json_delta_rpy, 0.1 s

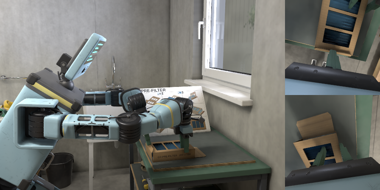R 690 -149 825, 7 5 -100, 4 -100 -5, 43. L 527 -104 846, 26 0 -97, 4 -100 1, 0. Base. Camera 311 -1313 1294, 15 97 -17, 99 -16 -1

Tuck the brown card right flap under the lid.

{"right": {"grip": 0.34}, "left": {"position": {"x": -1.0, "y": 0.1, "z": -2.1}}}
